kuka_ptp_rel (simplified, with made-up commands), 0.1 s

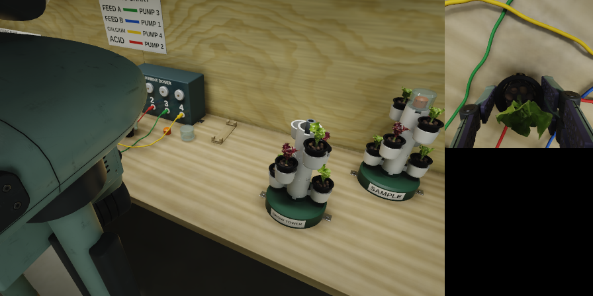R joints -69 95 87 72 -94 -94 -24, 748 333 50, 0 0 -100, -35 94 0, 55. Torso joints 598. Base. Camera -35 -355 606, 77 28 -57, 33 -94 -1

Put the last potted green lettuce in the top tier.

PTP_REL {A1 -0.11, A2 0.98, A3 -0.72, A4 1.31, A5 -0.90, A6 -0.87, A7 -1.36}
GRIP(52.4)
